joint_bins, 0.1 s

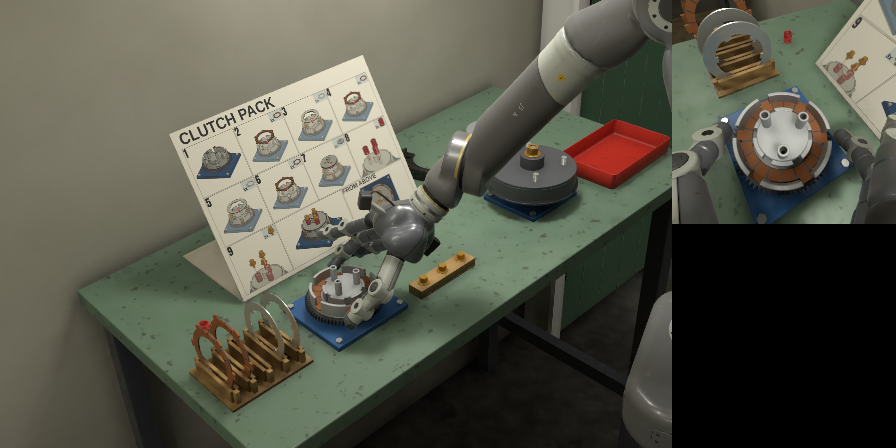R joints 11 13 8 130 82 32 -42, 610 92 47, 57 44 -69, 61 -79 1, 123, tips 0 -75 176, 30 119 162, 0 72 178, -30 119 162. Torso joints 622. Base. Camera 56 1055 897, 42 -72 -55, -88 -46 -7

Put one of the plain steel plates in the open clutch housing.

128 126 128 128 123 128 134 200 128 132 128 128 128 128 128 126 128 128 128 128 128 128 128 128
